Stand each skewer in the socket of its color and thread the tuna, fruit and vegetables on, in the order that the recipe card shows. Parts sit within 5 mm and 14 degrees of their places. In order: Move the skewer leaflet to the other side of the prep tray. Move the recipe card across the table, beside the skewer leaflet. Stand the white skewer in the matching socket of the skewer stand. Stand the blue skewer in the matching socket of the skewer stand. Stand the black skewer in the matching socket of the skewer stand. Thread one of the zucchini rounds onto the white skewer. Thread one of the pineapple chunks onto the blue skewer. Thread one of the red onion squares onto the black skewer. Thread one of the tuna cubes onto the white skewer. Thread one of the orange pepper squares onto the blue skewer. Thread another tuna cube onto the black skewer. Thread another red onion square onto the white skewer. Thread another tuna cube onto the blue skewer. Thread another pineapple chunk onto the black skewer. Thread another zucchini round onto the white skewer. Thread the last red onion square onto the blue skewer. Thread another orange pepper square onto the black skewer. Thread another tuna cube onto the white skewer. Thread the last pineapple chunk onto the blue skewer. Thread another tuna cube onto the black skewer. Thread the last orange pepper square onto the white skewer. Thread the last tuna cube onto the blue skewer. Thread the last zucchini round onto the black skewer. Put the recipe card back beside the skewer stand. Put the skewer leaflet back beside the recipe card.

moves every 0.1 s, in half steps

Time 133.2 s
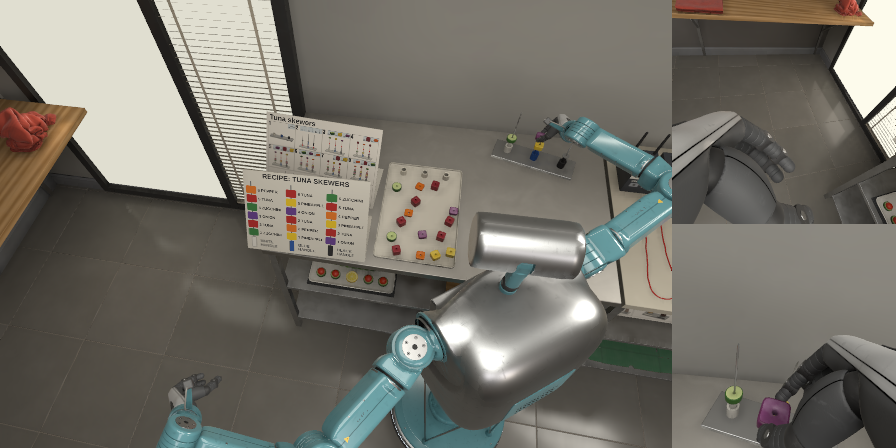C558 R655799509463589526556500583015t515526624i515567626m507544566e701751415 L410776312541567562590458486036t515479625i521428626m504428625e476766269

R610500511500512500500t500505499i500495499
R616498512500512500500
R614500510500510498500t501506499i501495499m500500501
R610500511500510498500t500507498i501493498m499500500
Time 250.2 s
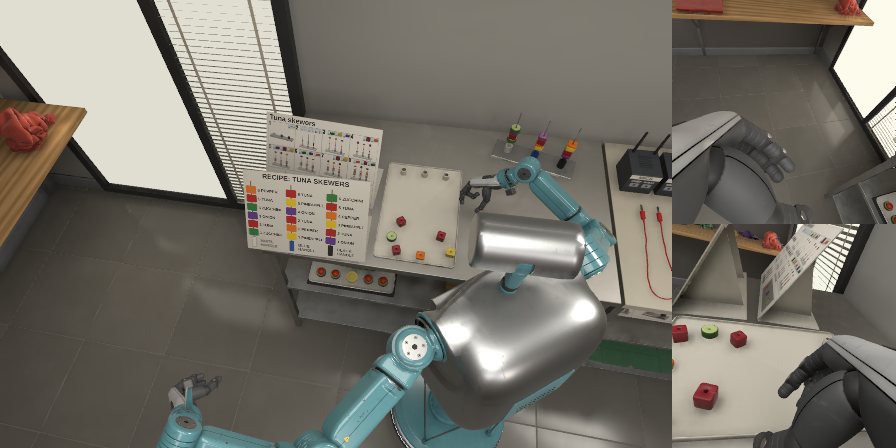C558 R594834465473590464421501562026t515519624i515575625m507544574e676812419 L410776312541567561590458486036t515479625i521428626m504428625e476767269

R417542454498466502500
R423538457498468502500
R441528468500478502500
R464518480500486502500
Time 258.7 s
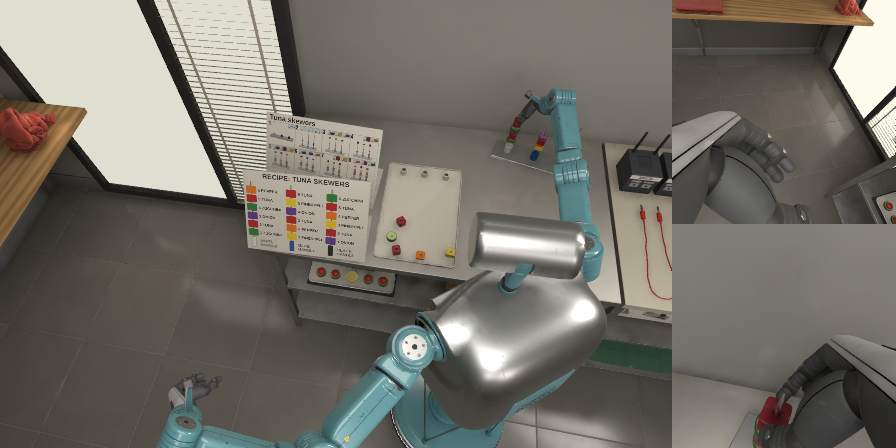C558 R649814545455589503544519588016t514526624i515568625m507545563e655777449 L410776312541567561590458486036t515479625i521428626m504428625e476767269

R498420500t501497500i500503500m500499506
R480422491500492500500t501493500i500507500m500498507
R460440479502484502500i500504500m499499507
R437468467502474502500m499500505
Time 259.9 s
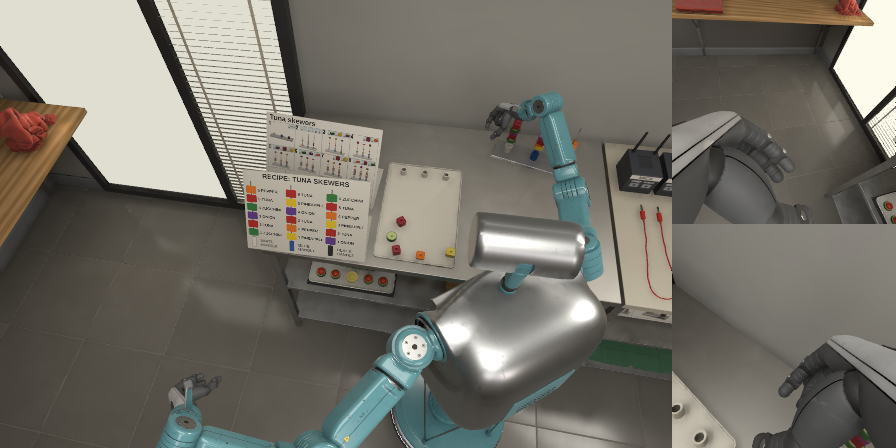C558 R615803518456588482487514598027t515518624i515576625m506543574e659793443 L410776312541567561590458486036t515479625i521428626m504428625e476767269

R461544416503462504500
R464546413503460504500
R466546415503460504500
R466548415503462506500
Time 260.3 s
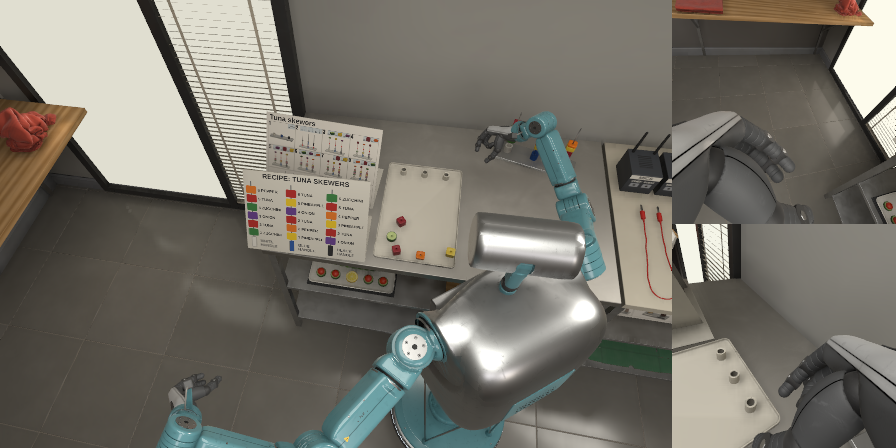C558 R607812500461588473461510591027t515518624i515576625m506543574e664803435 L410776312541567561590458486036t515479625i521428626m504428625e476767269

R464548413503462506500
R464546413503462504500
R464546413503462504500
R464546413503462504500
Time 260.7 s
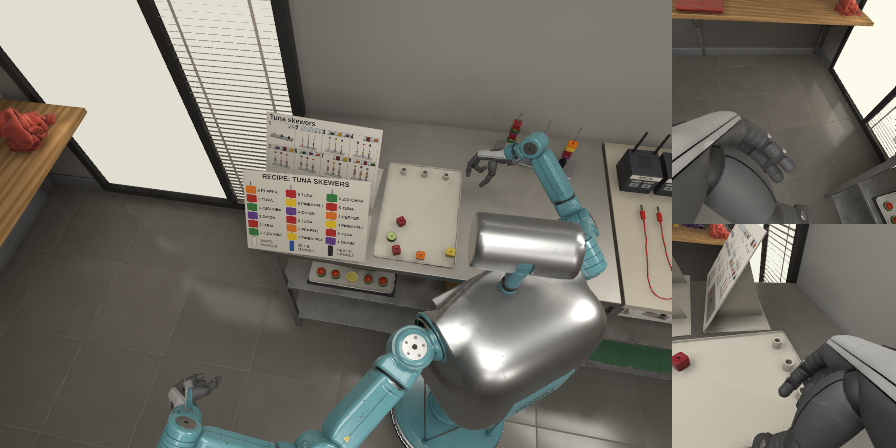C558 R601820484466588467440507580027t515518624i515576625m506543574e667811427 L410776312541567561590458486036t515479625i521428626m504428625e476767269

R465546415503462504500
R465546415502462502500
R464546413502462502500
R464546413503462504500
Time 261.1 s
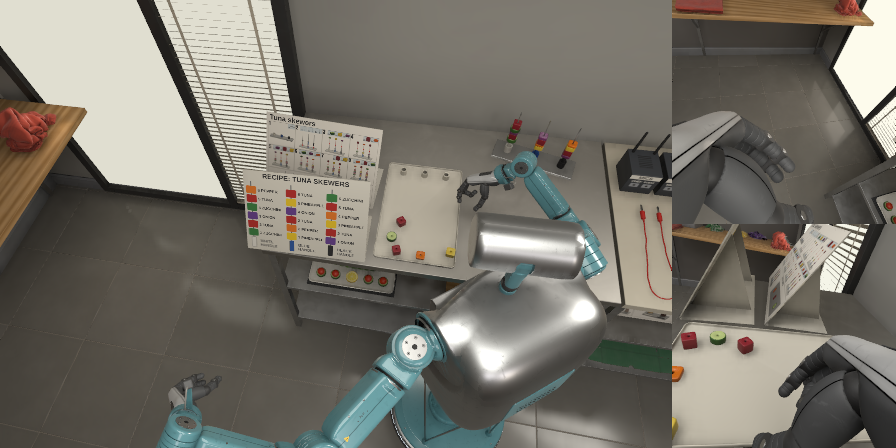C558 R593831463476588460418504558027t515518624i515576625m506543574e667817420 L410776312541567561590458486036t515479625i521428626m504428625e476767269

R465544415503462504500
R467542417503464504500
R468538424503468504500
R478530443502474502500
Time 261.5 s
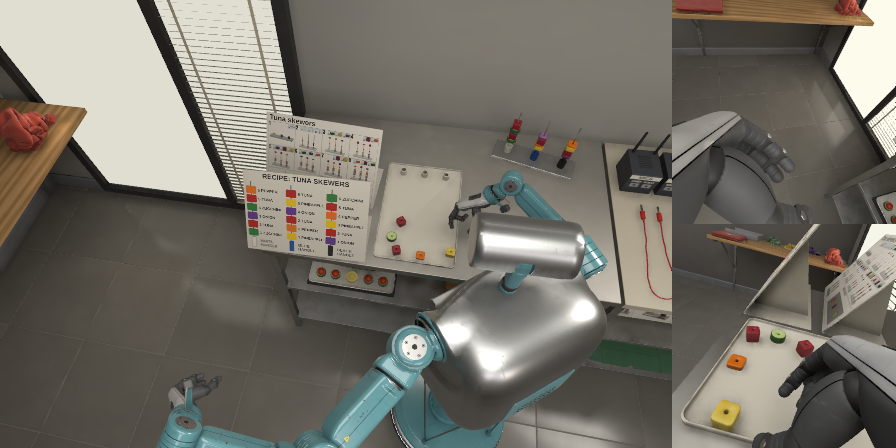C558 R586840446484589457406500535027t515518624i515576625m506543574e666822414 L410776312541567561590458486036t515479625i521428626m504428625e476767269

R485520464500484500500
R493510483500492500500
hold
hold
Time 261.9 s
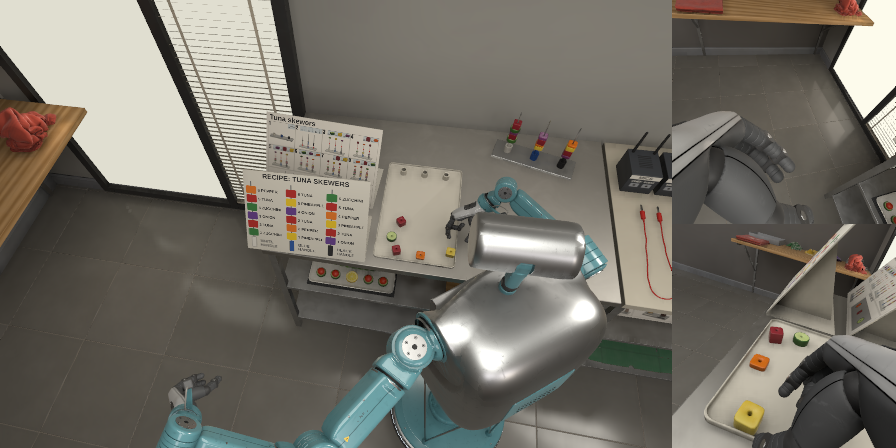C558 R584843441488589456404500527027t515518624i515576625m506543574e665823413 L410776312541567561590458486036t515479625i521428626m504428625e476767269

hold
R487508486
R475518472
R474524468
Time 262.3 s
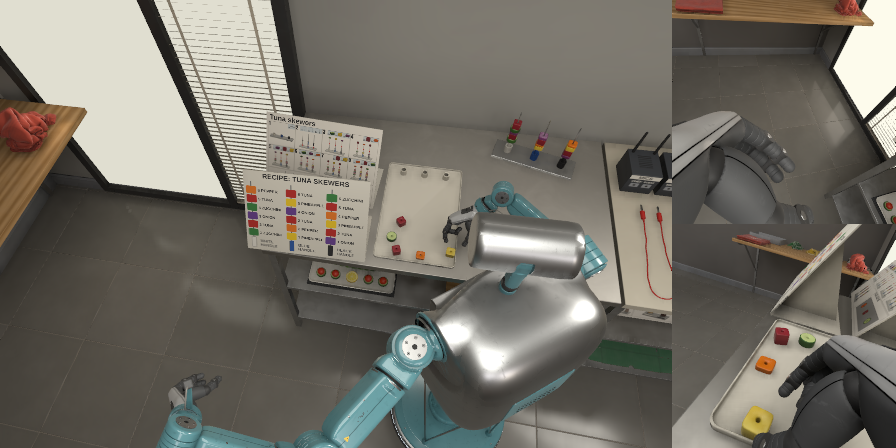C558 R581845437488589456404500527027t515518624i515576625m506543574e664824412 L410776312541567561590458486036t515479625i521428626m504428625e476767269

R481526475
R490532488e492514479
R495538497t500502500i500498500
R500534500t500508500i500492500
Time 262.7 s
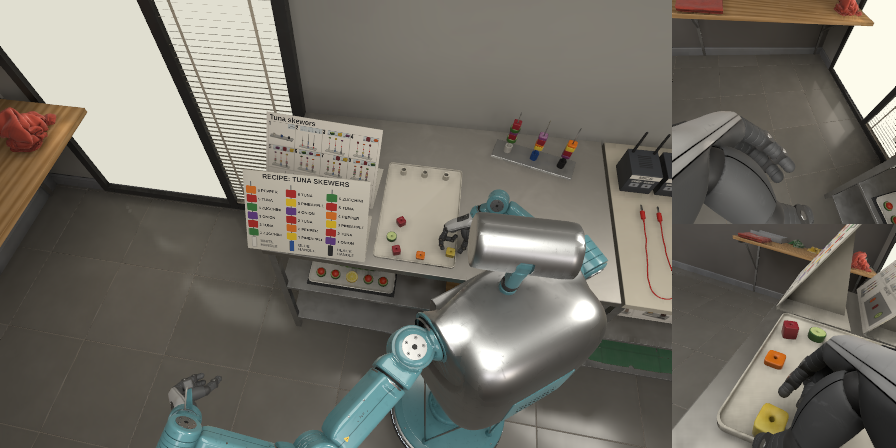C558 R579852435487589456404500527026t515519624i515575625m506543574e662827408 L410776312541567561590458486036t515479625i521428626m504428625e476767269

R502526500t500511500i500488500
R500514500t500501500i500499500
Rt500505499i500495499m500500499
Rt500509498i501491498m500500497
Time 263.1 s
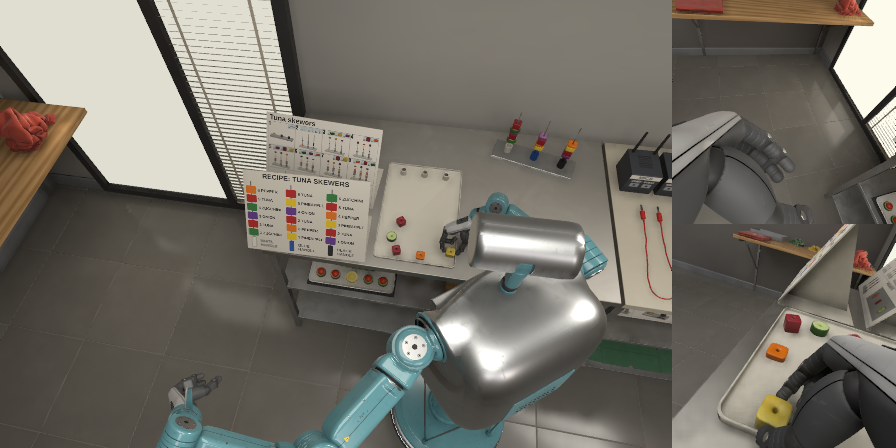C558 R579855435487589456404500527017t515524624i515569625m506543574e662827407 L410776312541567561590458486036t515479625i521428626m504428625e476767269

Rt501513497i502488497
Rm500500497
Rm500500497
Ri501490498m500500497
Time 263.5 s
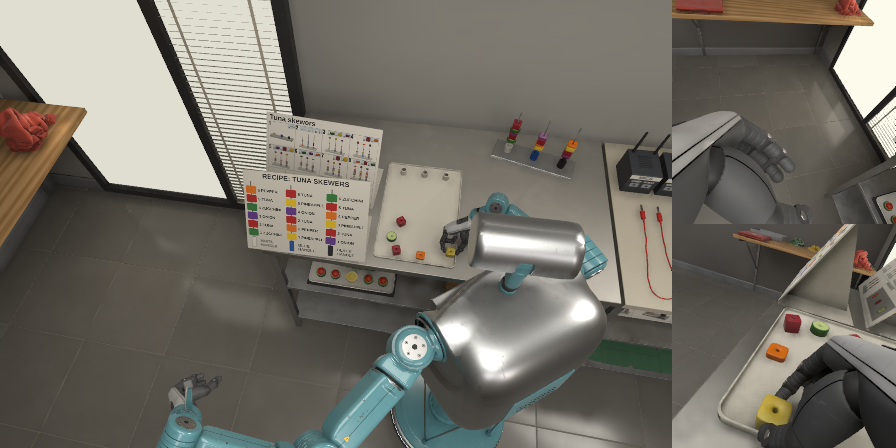C558 R579855435487589456404500527013t515527624i516567625m506544569e663827406 L410776312541567561590458486036t515479625i521428626m504428625e476767269

R500492500m500500497
R500480500m500500497
R507462505500502500500
R517448513500506500500m500500497
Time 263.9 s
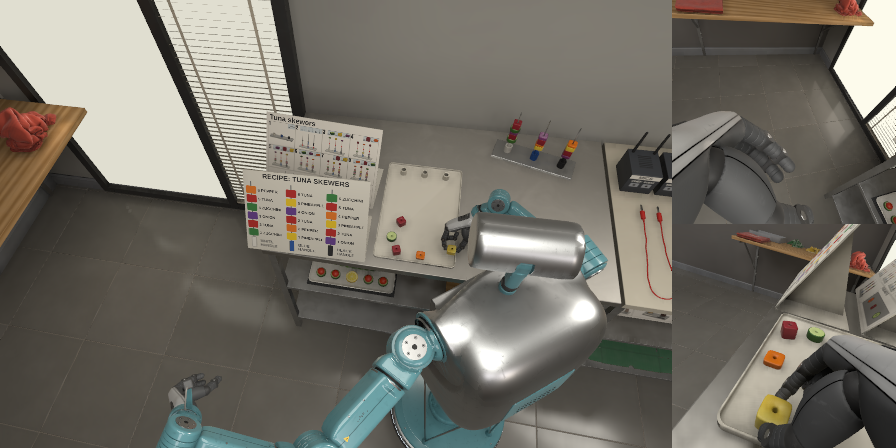C558 R580849435487589456404500528013t515527624i516567625m506544566e663827408 L410776312541567561590458486036t515479625i521428626m504428625e476767269

R534444531500516500500
R556452551500528500500
R572462562500534500500m500501498
R577464568500536500500e543480490
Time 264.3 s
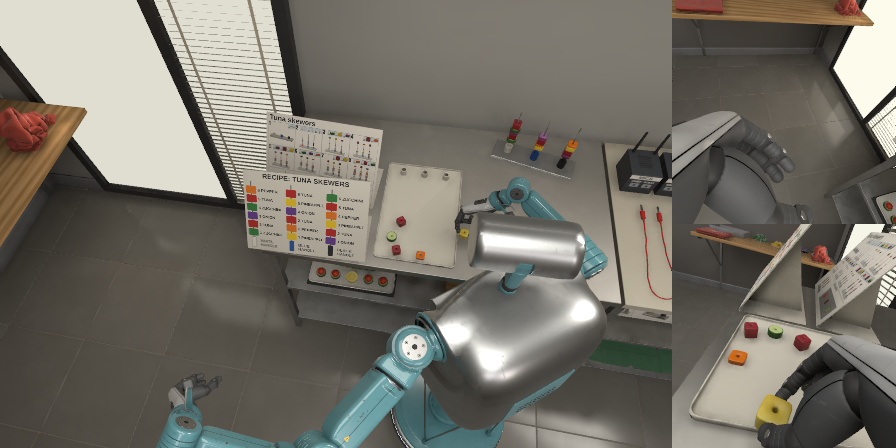C558 R592839446478589460412500547013t515527624i516567625m506544563e671822409 L410776312541567561590458486036t515479625i521428626m504428625e476767269

R577464569500538500500
R577466568498538500500
R577466568500538498500
R577464568500538498500
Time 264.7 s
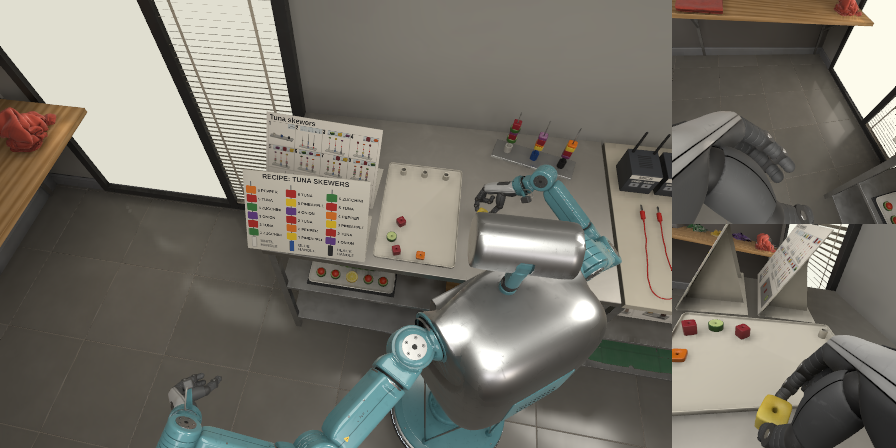C558 R608832461468589467428500570014t515527624i516567625m506545563e679818407 L410776312541567562590458486036t515479625i521428626m504428625e476767269

R575464568500538500500
R575464568500538500500e517484503
R575464568500538498500e514484508
R575464568500538498500
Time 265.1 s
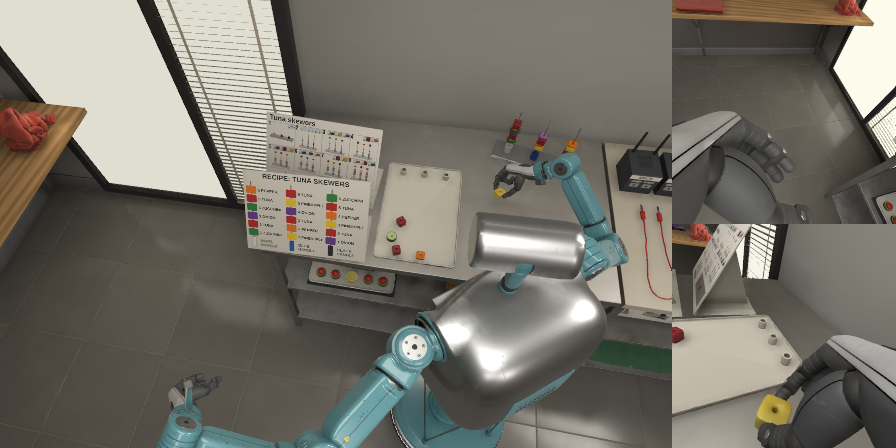C558 R623824476460589477450501587014t515527624i516567625m506545563e683814408 L410776312541567562590458486036t515479625i521428626m504428625e476767269

R575464568502538500500
R575464568502538500500
R575464566500538500500
R575464566500538498500
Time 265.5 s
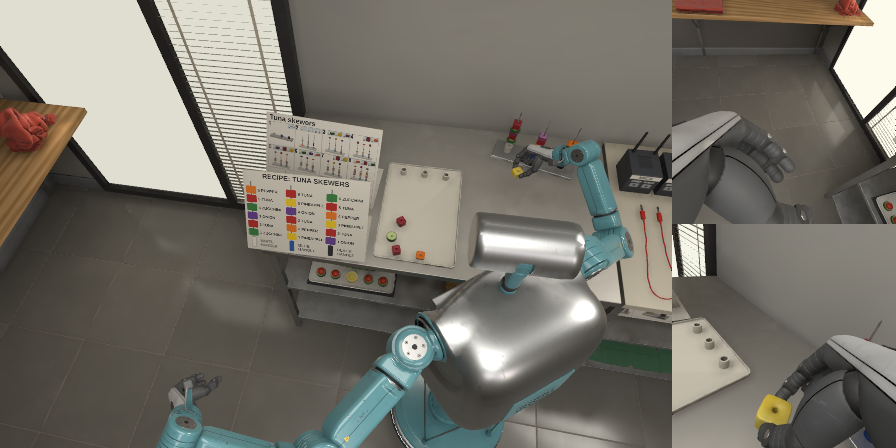C558 R639816490455589489476500597014t515527624i516567625m506545563e686809411 L410776312541567561590458486036t515479625i521428626m504428625e476767269

R573464568500538498500t502510498i501489497
R573464568500538500500
R575464566502538500500
R575464566502538498500
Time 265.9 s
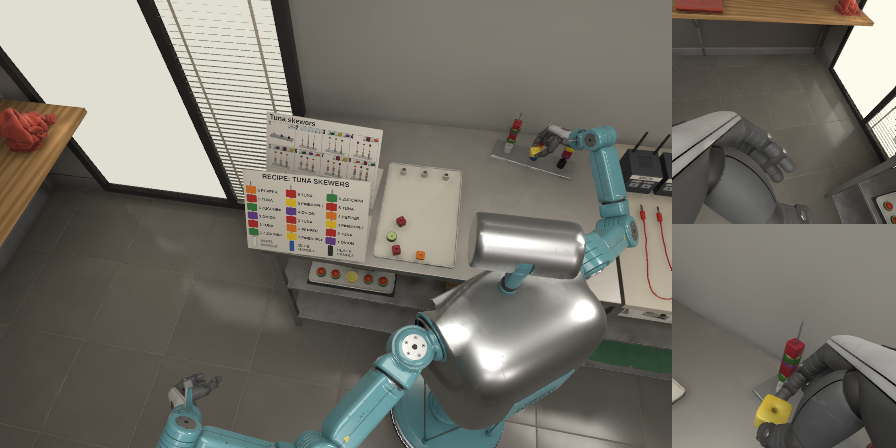C558 R653810503454589499500501600014t516527624i516566625m506545563e688802417 L410776312541567561590458486036t515479625i521428626m504428625e476767269

R573464566500538498500
R571464569500538500500
R571464567502538500500
R568466563502536498500
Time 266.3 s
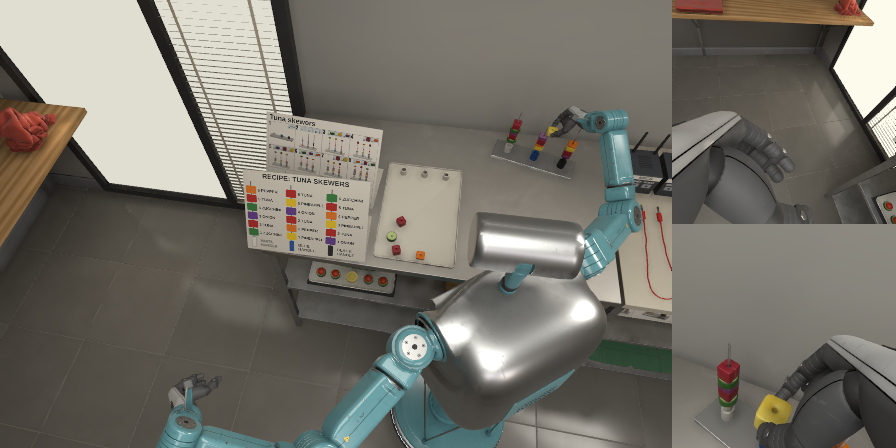C558 R670801520456589513530501595014t516527624i516566625m506545563e688792424 L410776312541567561590458486036t515479625i521428626m504428625e476767269

R556472553502530498500
R539482538502522498500
R520490521500512498500
R508496509
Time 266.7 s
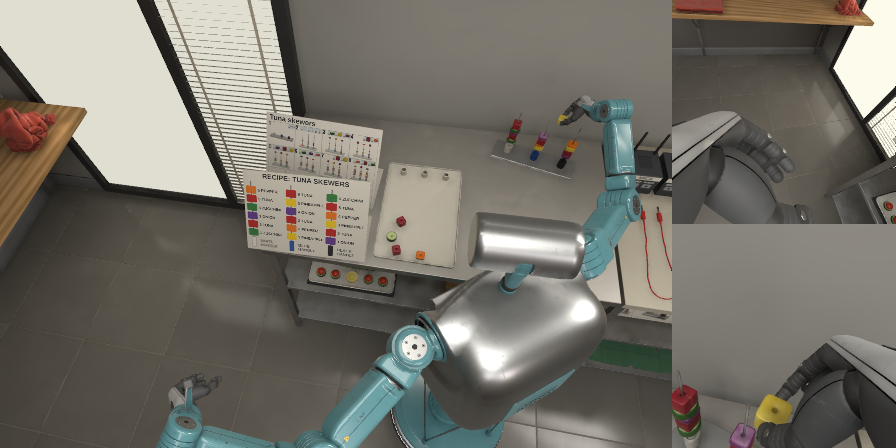C558 R678797527459589519543501590014t516527624i516566625m506545563e686786429 L410776312541567561590458486036t515479625i521428626m504428625e476767269

hold
R498500500502500500500
hold
hold
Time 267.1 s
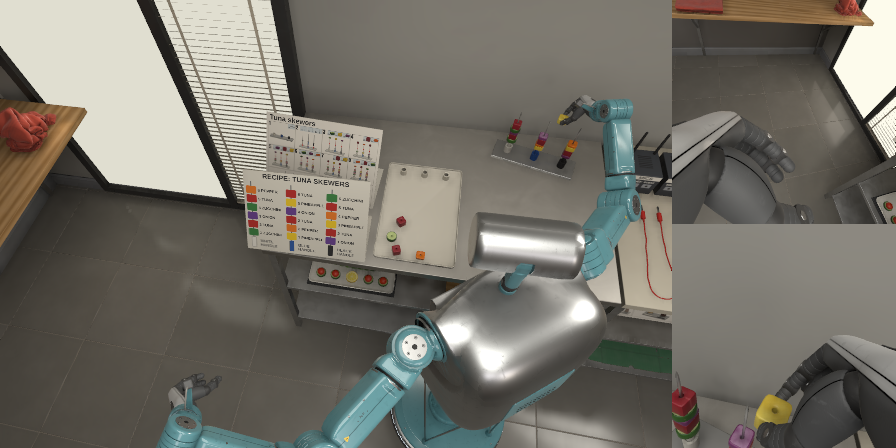C558 R678797527459589519543500590014t516527624i516566625m506545563e686786429 L410776312541567561590458486036t515479625i521428626m504428625e476767269

R484504515500502500500
R471506530
R469506532
R478506522
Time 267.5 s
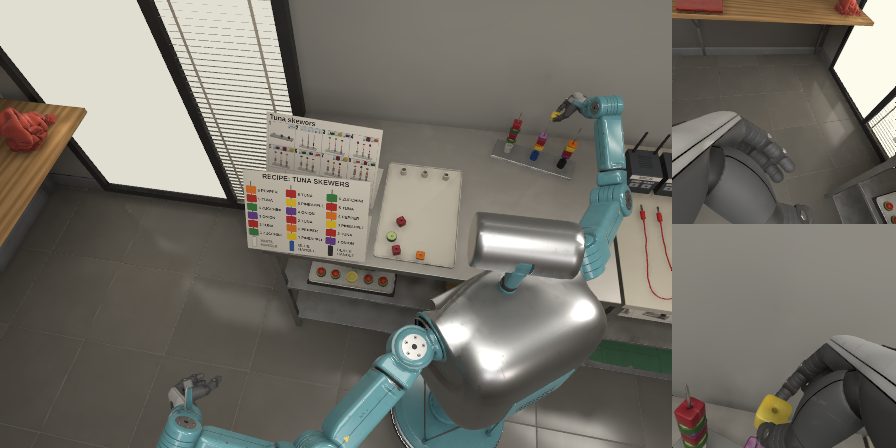C558 R672799532459589519543500590014t516527624i516566625m506545563e682786433 L410776312541567561590458486036t515479625i521428626m504428625e476767269

R488510512
R497514505
R498520500
R500526500
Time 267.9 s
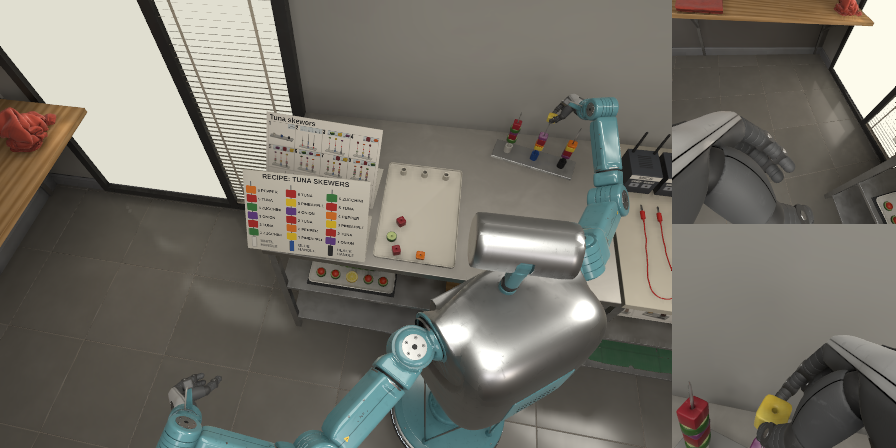C558 R672801533459589520544500590014t516527624i516566625m506545563e680787434 L410776312541567561590458486036t515479625i521428626m504428625e476767269

R500546500
R500564500
R500576498
R500572498
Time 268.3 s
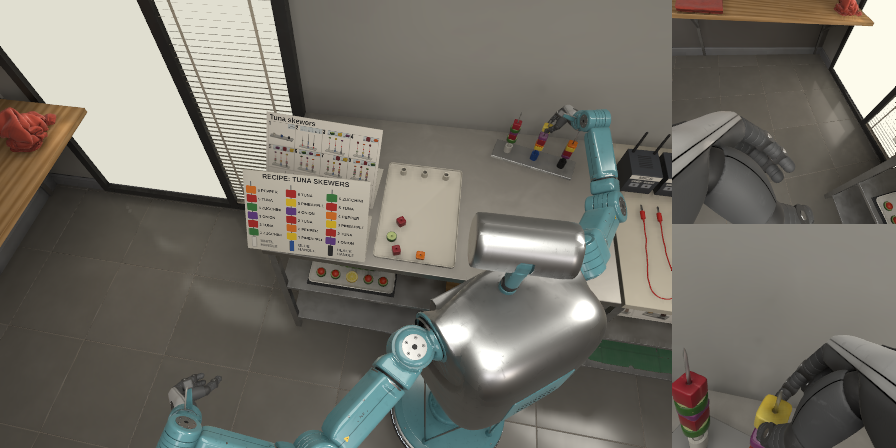C558 R671815533459589520543500590014t516527624i516566625m506545563e680792431 L410776312541567561590458486036t515479625i521428626m504428625e476767269

R500550500
R500522500
R500506500
R500502500
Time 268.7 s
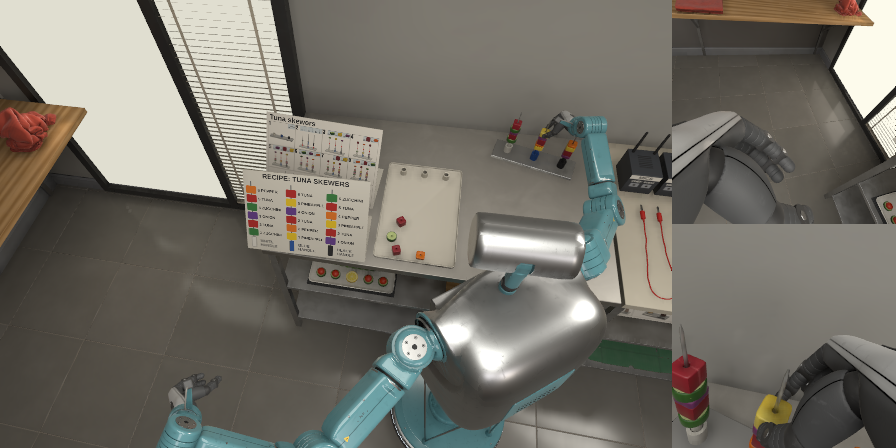C558 R671820533459589520543500590014t516527624i516566625m506545563e680795430 L410776312541567561590458486036t515479625i521428626m504428625e476767269

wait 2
Rt500508498i501492498
R500498500t500503499i500497499
R500496500t500499500i500501500
R500494500t500499500i500501500
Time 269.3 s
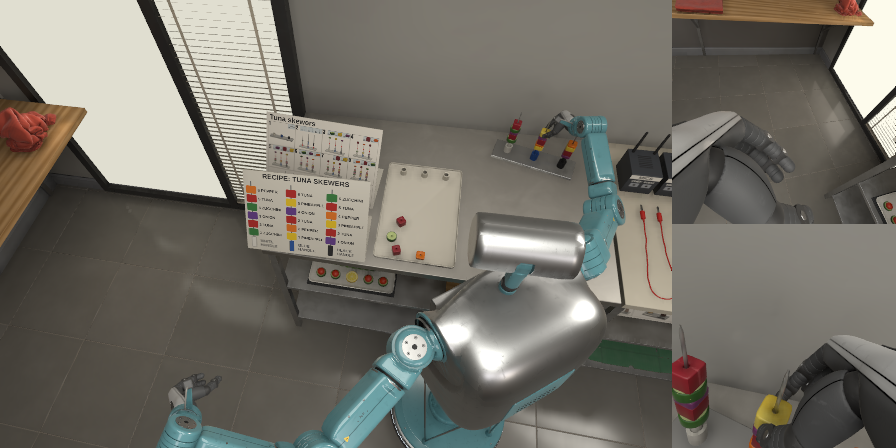C558 R671820533459589520543500590016t516526624i515568625m506545563e680795430 L410776312541567561590458486036t515479625i521428626m504428625e476767269

R500484500t500498500i500502500
R500468500t500498500i500502500
R500438502t500495500i500505500m500500502
R498416500t500497500i500503500m500499505
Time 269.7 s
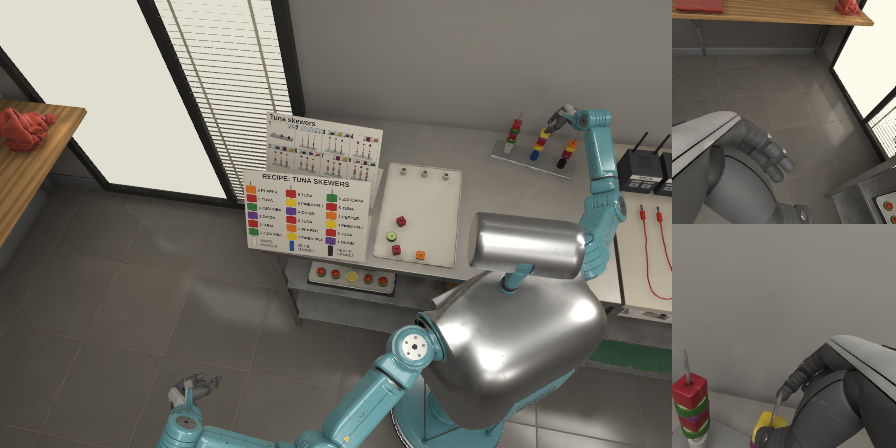C558 R671813533459589520543500590020t516523624i515571625m506545563e680792432 L410776312541567561590458486036t515479625i521428626m504428625e476767269

R487416494500498500500t500495500i500504500m500498507
R471436487500494500500i500503500m500499507
R446476473500488500500m500500506
R422512459500482500500
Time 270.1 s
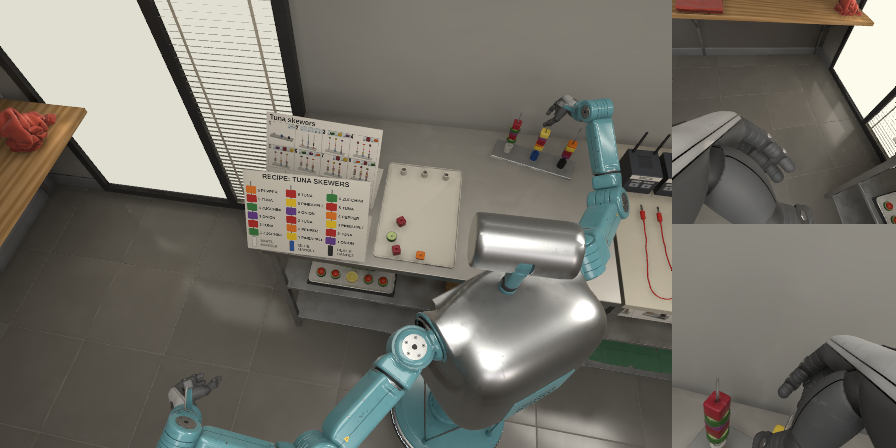C558 R663801529458589518538500592026t516519624i515575625m506543572e681789433 L410776312541567561590458486036t515479625i521428626m504428625e476767269

R410532451498480500500
R408532451500480502500m500500501
R406534452500480502500
R408534451498480500500
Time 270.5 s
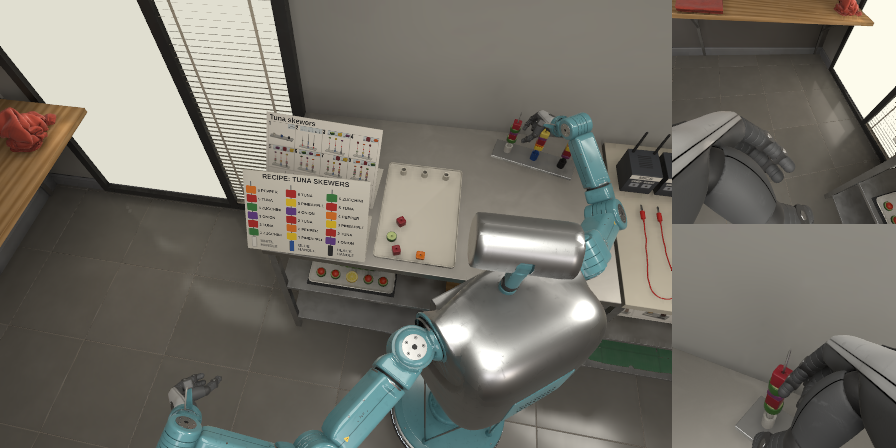C558 R646807519456589513526499596026t516518624i515575625m506543574e681797428 L410776312541567561590458486036t515479625i521428626m504428625e476767269

R408534451498478500500
R406534452500478502500
R406534450500480502500
R408534449498480500500
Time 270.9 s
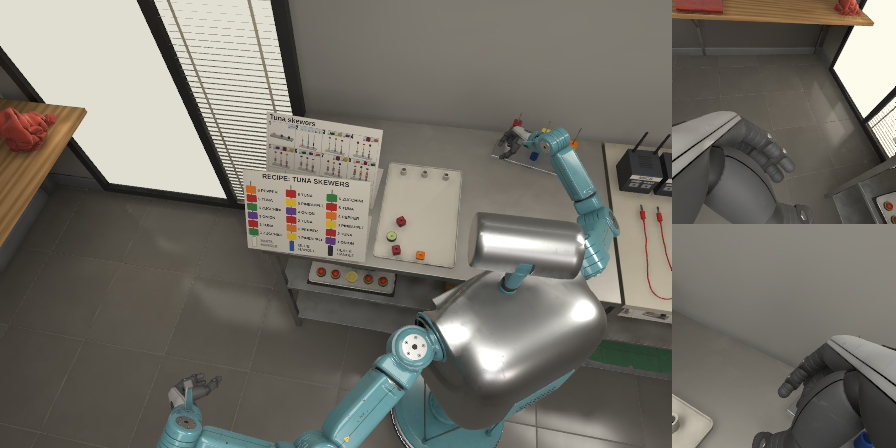C558 R624815507455589505510500599026t516518624i515575625m506543574e678805425 L410776312541567561590458486036t515479625i521428626m504428625e476767269

R408534451498480500500
R406534452500480500500
R406534452500480500500
R408534451498480500500
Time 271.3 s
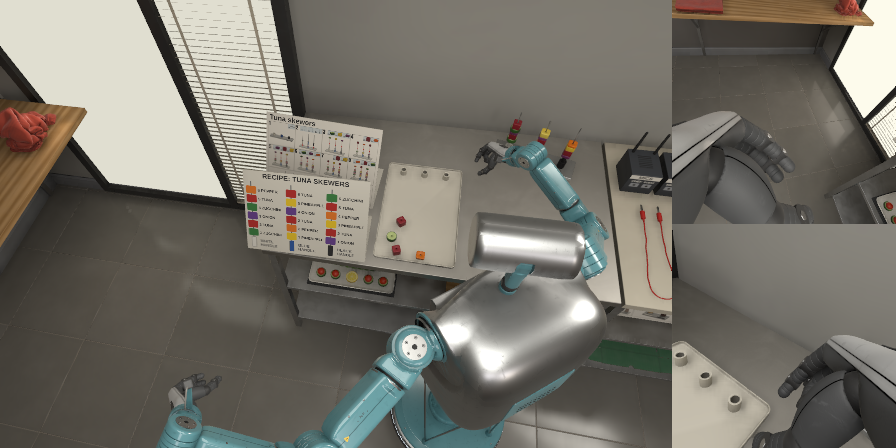C558 R607821498455589499498500600026t516518624i515575625m506543574e672811424 L410776312541567561590458486036t515479625i521428626m504428625e476767269

R408532453500480502500
R408532451500480502500
R406532452500480500500
R406534452500480500500
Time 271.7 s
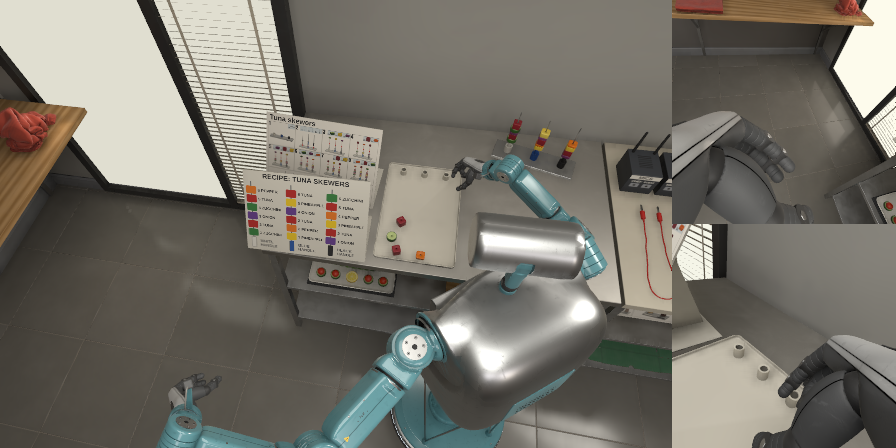C558 R584829486456589492481500598026t516518624i515575625m506543574e663816424 L410776312541567561590458486036t515479625i521428626m504428625e476767269

R406534452500480500500
R408534451500480500500
R408532451500480500500
R408534451500480502500
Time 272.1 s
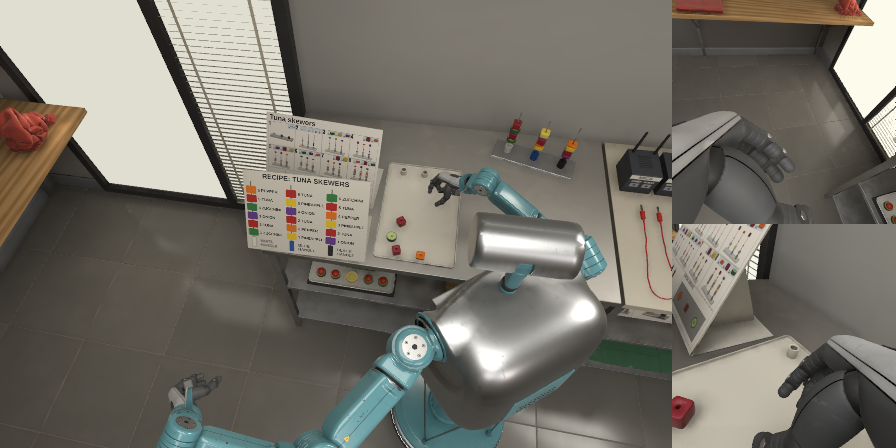C558 R565836476457589485467500594026t516518624i515575625m506543574e652821423 L410776312541567561590458486036t515479625i521428626m504428625e476767269

R410532453500480502500
R417530458500482500500
R437522468500488500500
R462514478500492500500
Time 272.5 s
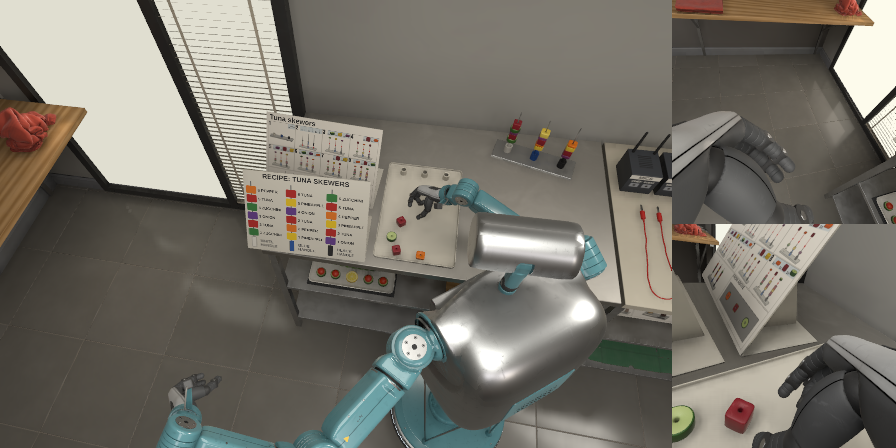C558 R550842468459589480457500590026t516518624i515575625m506543574e641824422 L410776312541567561590458486036t515479625i521428626m504428625e476767269

R484506489
hold
R500500500
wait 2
R478514500498502500500
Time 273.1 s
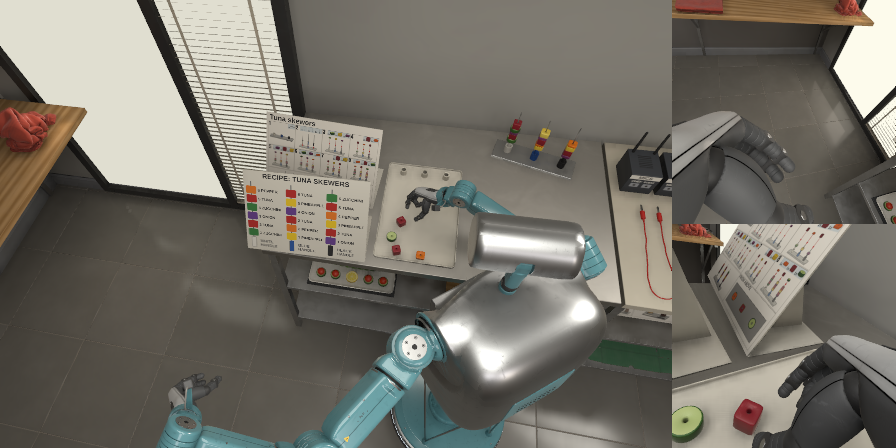C558 R548842467459589480456500590026t516518624i515575625m506543574e640824422 L410776312541567561590458486036t515479625i521428626m504428625e476767269

R459528499
R455534498
R467532500
R484534499
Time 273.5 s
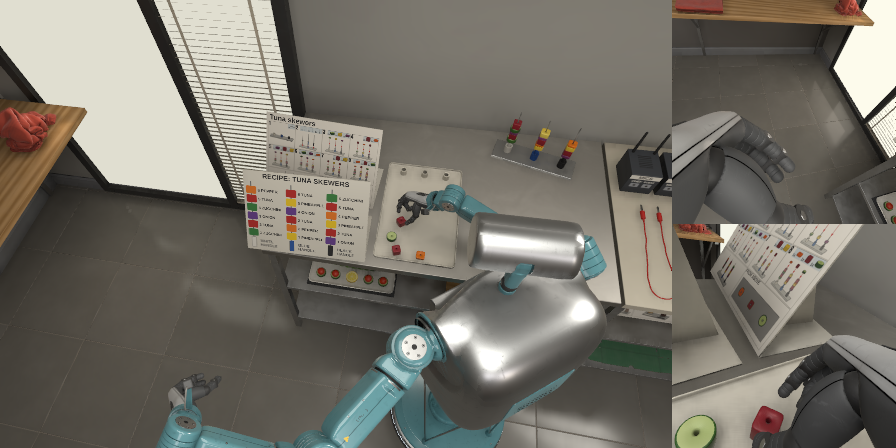C558 R540848467459589480457501590026t516518624i515575625m506543574e633825421 L410776312541567561590458486036t515479625i521428626m504428625e476767269

R494534499t500502500i500498500
R500528500t500508500i500492500
R502522500t500511500i500489500
Rt500507500i500492500
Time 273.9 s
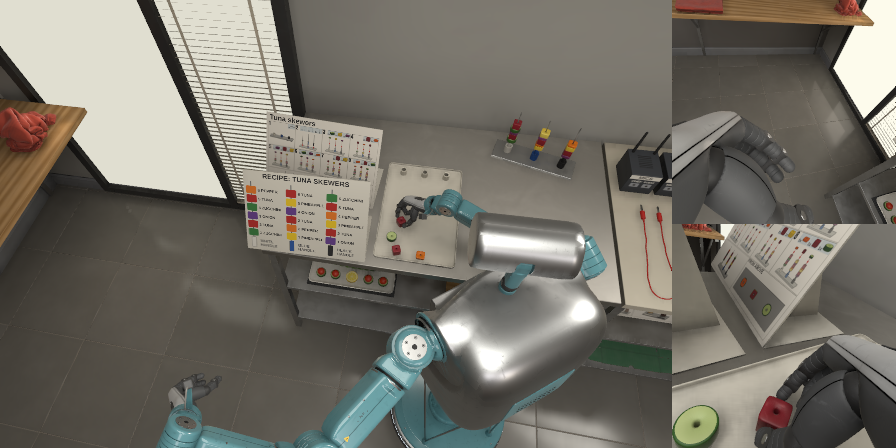C558 R540854466459589480457501590016t516525624i515569625m506543574e633826419 L410776312541567561590458486036t515479625i521428626m504428625e476767269

R500504500i500497499
Rt500506499i501493498m500500498
Rt500510497i501489497m500500497
Rm500500497
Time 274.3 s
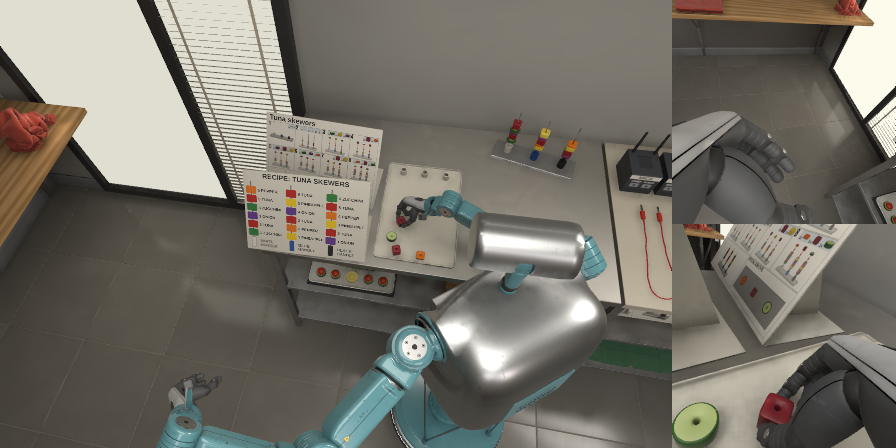C558 R540855466459589480457501590012t516527624i516566625m506543572e633826419 L410776312541567561590458486036t515479625i521428626m504428625e476767269

Rt500511497i501489497m500500497
Rm500500497
R500492500t501511498m500500497
R500478500m500500497
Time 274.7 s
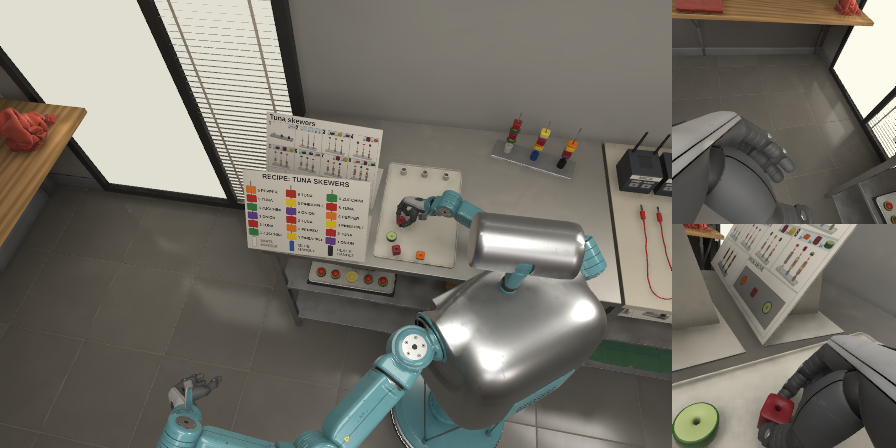C558 R540854466459589480457501590012t515528624i515565625m506543568e633826419 L410776312541567561590458486036t515479625i521428626m504428625e476767269

R509460503500502500500
R523446504500504500500m500500497e517488517
R547444512500508500500
R575450523500512500500
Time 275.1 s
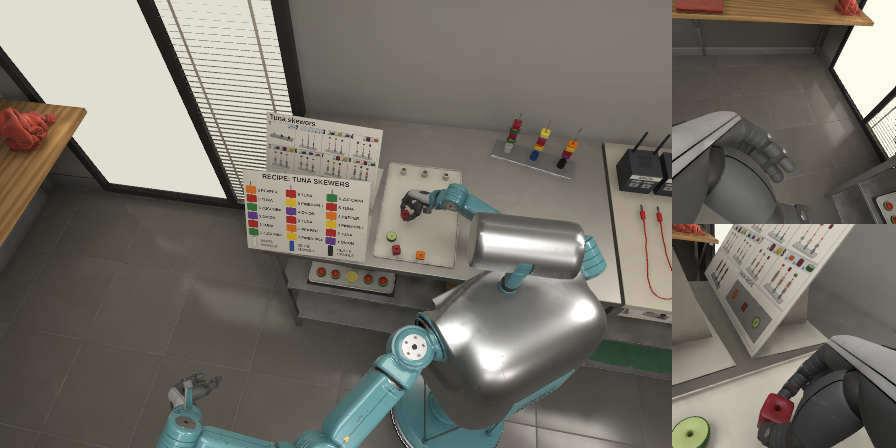C558 R545844468458589481460500591012t515528624i515565625m506543565e637824422 L410776312541567561590458486036t515479625i521428626m504428625e476767269

R594458528500514500500m500501498
R603460530500516500500
R603460530500516500500
R601460531498516500500
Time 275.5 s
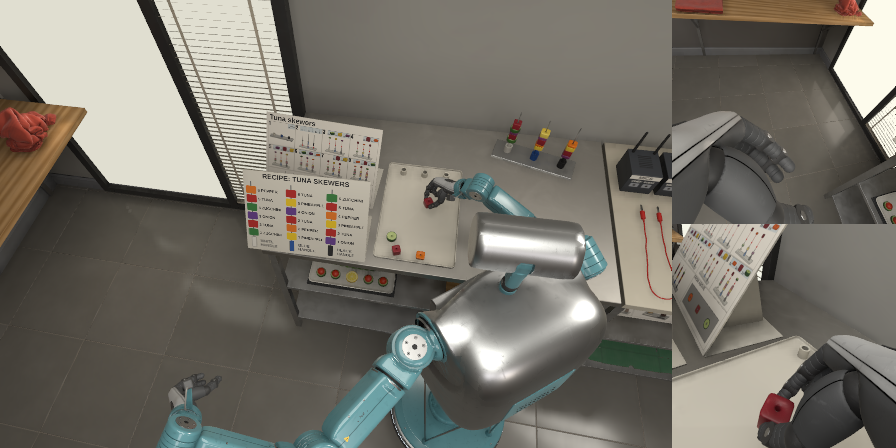C558 R563836473456589486469500595012t515528624i515565625m506544563e651822422 L410776312541567561590458486036t515479625i521428626m504428625e476767269

R601460531498516498500
R601460531500516498500
R601460531500516500500
R601462531500516500500
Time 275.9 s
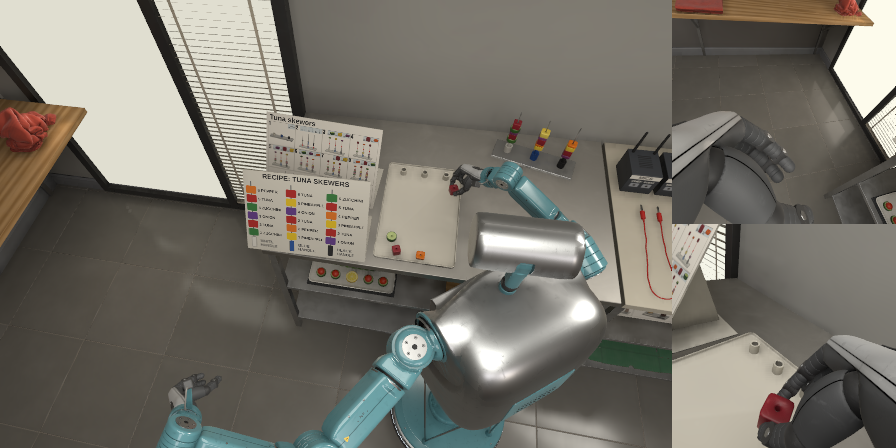C558 R587827481455589491482500598012t515528624i515565625m506544563e665817421 L410776312541567562590458486036t515479625i521428626m504428625e476767269

R601460531500516500500
R601460531500516498500
R601462531500516498500
R601464533500516500500
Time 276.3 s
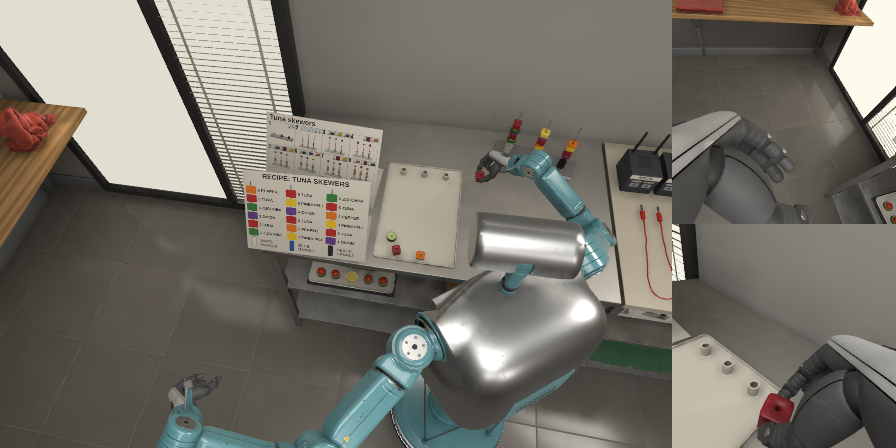C558 R608818488454589497494500600012t515528624i515565625m506544563e677811419 L410776312541567562590458486036t515479625i521428626m504428625e476767269

R603466532500518500500
R603468532500518500500
R603472532500516498500
R605476532500516498500
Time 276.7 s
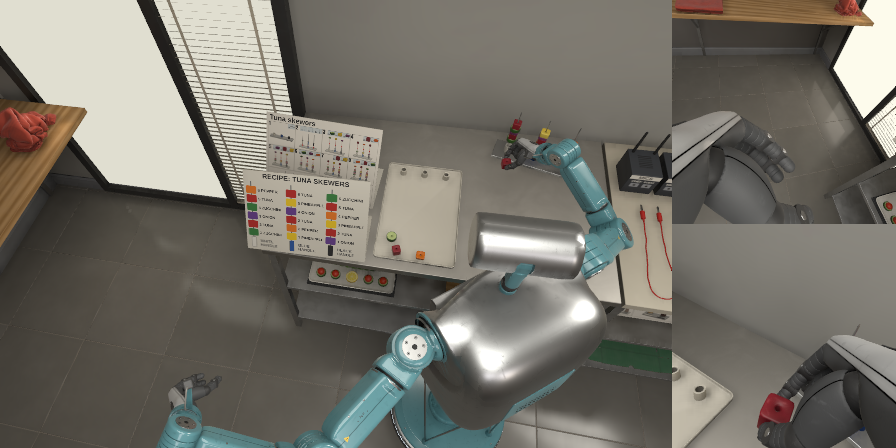C558 R630812495454589502506500600012t515528624i515565625m506544563e686805416 L410776312541567562590458486036t515479625i521428626m504428625e476767269

R605478532500518500500
R605478532500518500500
R605478532500516498500
R605478532500516498500
